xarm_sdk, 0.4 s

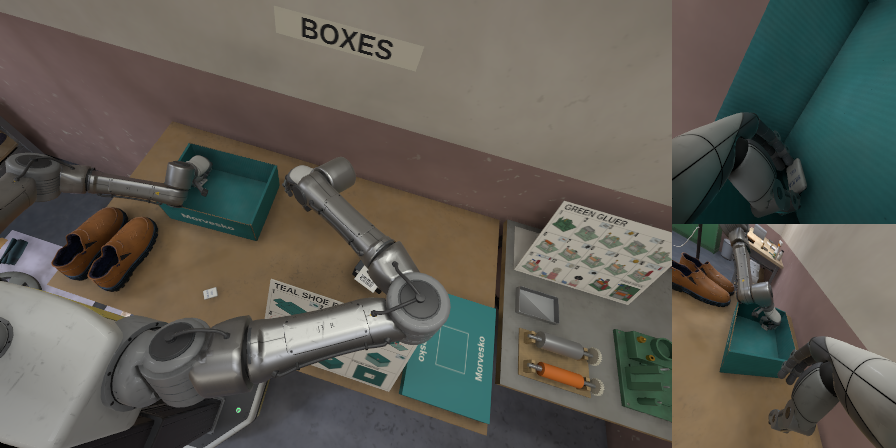R 558 -295 270, 0 0 -100, 50 87 0, 46, tips 13 19 134, 25 82 136, 6 82 136, -12 82 131. L 682 144 25, 7 37 -93, -99 16 -2, 34, tips 12 -12 134, 24 -61 134, 6 -63 135, -11 -59 131. Base. Camera 97 -447 1062, 46 3 -89, 24 -97 9
right.set_servo_cartesian([558.1, -294.6, 270.5, 180.0, 0.0, 150.1])
right.set_gripper_position(378)
right.move_thumb(13.5, 19.5, 134.1)
right.move_index(24.7, 81.9, 135.8)
right.move_middle(6.2, 81.6, 135.6)
right.move_ring(-11.5, 82.3, 131.2)
left.set_servo_cartesian([681.7, 144.5, 25.0, -179.1, 22.0, -98.9])
left.set_gripper_position(278)
left.move_thumb(12.3, -12.0, 133.7)
left.move_index(23.8, -61.0, 133.6)
left.move_middle(6.3, -63.3, 134.6)
left.move_ring(-11.3, -59.0, 131.2)
base.move(0.0, 0.0, 0.0)

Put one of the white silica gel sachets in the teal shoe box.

right.set_servo_cartesian([558.6, -294.4, 270.4, 180.0, 0.0, 150.1])
right.move_thumb(13.3, 19.4, 134.2)
right.move_index(24.6, 82.0, 135.8)
right.move_middle(6.2, 81.7, 135.8)
right.move_ring(-11.5, 81.6, 131.2)
left.set_servo_cartesian([679.5, 146.7, 17.6, -179.9, 22.2, -99.1])
left.set_gripper_position(435)
left.move_thumb(11.7, -8.6, 134.0)
left.move_index(24.9, -85.6, 135.3)
left.move_middle(6.3, -80.4, 135.6)
left.move_ring(-11.3, -73.6, 131.1)
base.move(-0.3, -0.2, 0.0)
